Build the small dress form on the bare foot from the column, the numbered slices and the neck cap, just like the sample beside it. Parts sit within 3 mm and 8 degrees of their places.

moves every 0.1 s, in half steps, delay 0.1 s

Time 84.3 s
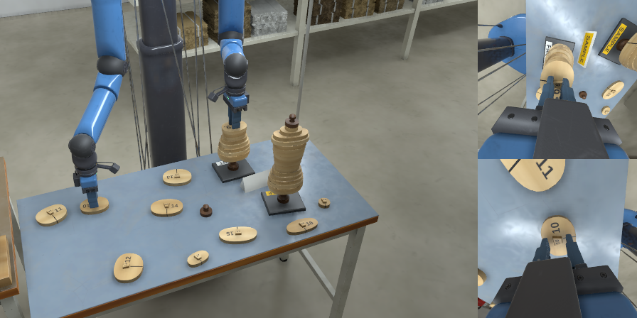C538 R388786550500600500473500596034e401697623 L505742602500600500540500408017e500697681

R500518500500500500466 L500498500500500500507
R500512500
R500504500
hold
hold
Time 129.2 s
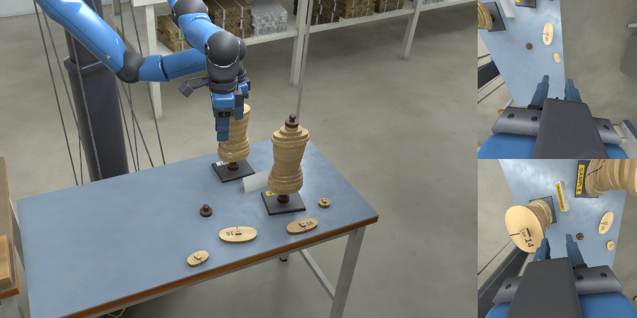C538 R506720582506600503540500408034e424677584 L495679499500600500512500401034e472631574

R507518375506500489500
R505522375504500489500
R505524381502500488500
R505524392504500489500
R505524406503500491500
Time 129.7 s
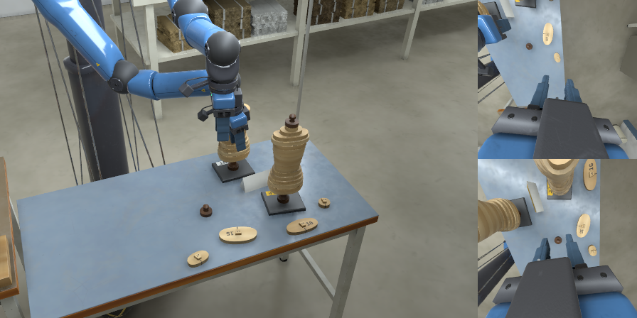C538 R508725548517598508540500408034e422677568 L495679499500600500512500401034e472631574

R503520425500500494500
R501512454499500496500
R501504479
hold
R500500500
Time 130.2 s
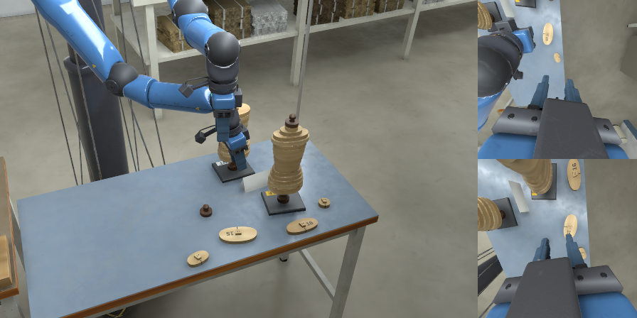C538 R508729533521597509540500408034e423674560 L495679498500600500512500401034e472631574

hold
hold
hold
R499506502e500508500 L500506500e500506500
R499516502e500518500 L500516500e500518500
R499526502e500528500 L499526502e500528500
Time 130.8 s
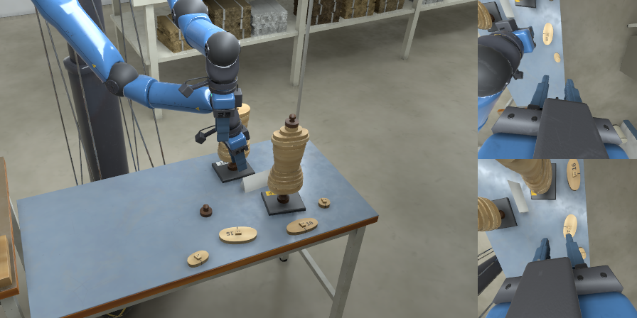C538 R508730533521597509540500408034e423675559 L495679498500600500512500401034e472631574

R500536500e500536500 L500536500e500536500
R500546500e500542500 L500546500e500542500
R500552500e500542500 L500552500e499546502
R500546500e500540500 L500548500e499544502
R500540500e500540500 L500540500e500540500
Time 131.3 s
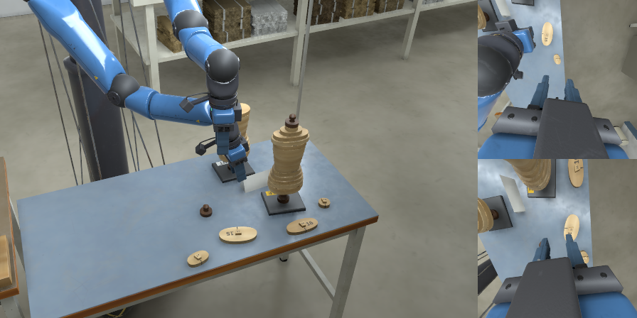C538 R508742533521597509540500408034e423685560 L495691499500600500512500401034e472642574

R500538500e500540500 L499536502e500540500
R500538500e500540500 L497538501e500540500
R500540500e498542499 L498542499e500542500
R499540502e498544499 L500542500e500542500
R499542502e498542499 L500540500e500542500
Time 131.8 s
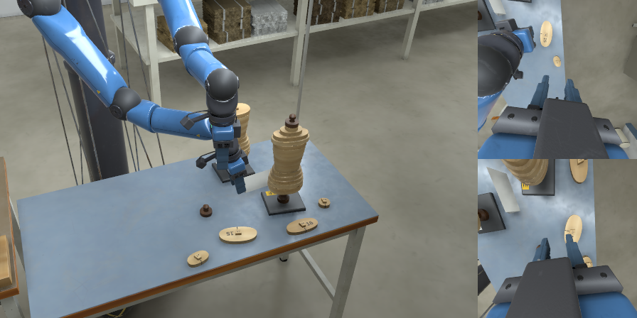C538 R508753533521597509540500408034e423696559 L495702499500600500512500401034e472653574

R500540500e500540500 L500540500e500542500
R500540500e500540500 L499540502e500542500
R500538500e498540499 L499538502e500542500
R500538500e498542499 L500536500e500540500
R500540500e498542499 L500540500e500542500
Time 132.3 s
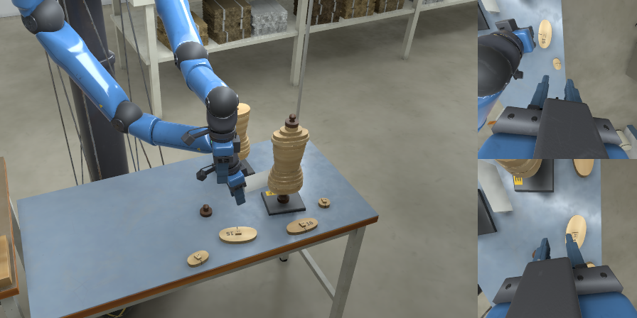C538 R509765533521597509540500408034e423708560 L495714499500600500512500401034e472665574

R500542500e498542499 L500544500e500542500
R500540500e498542499 L500542500e500542500
R499538502e498542499 L500538500e500542500
R499532502e498542499 L499530502e500540500
R500522500e498534499 L499520502e500530500
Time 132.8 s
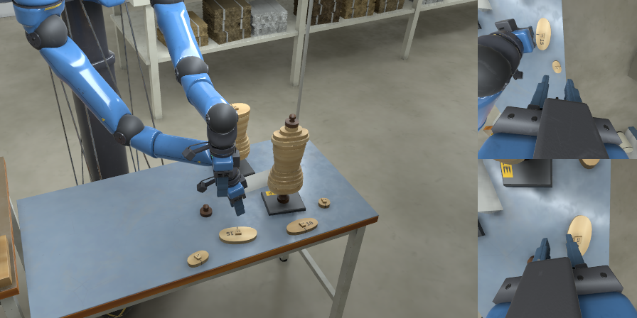C538 R509776533521597509540500408034e423720560 L495726498500600500512500401034e472677574

R500510500 L500510500
hold
hold
hold
hold
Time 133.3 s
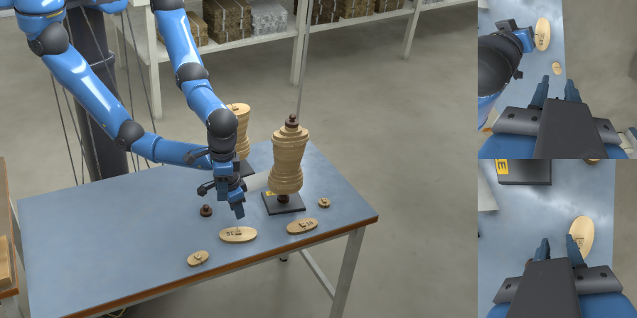C538 R509779533521597509540500408034e423724560 L495728499500600500512500401034e472680574

R494502498501502498500 L502502501
R468504493502508494500 L519508506
R443504482505514491500 L537518515500498500500
R431504460506516489500 L552534522500496500500
R431504436505514487500 L558552528
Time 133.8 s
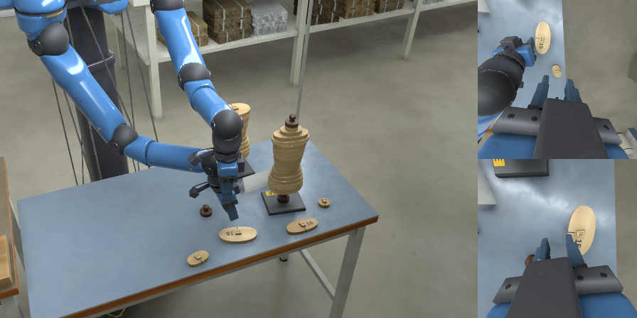C538 R502780531525596509535500406034e415730560 L500731500500600500512500401034e474682575

R443500408504508489500 L557576537500498500500
R463494386503500491500 L549596542
R488484375502494494500 L534612543
R507474375501490498500 L517620544
R526464395497488501500 L500612538498502499500
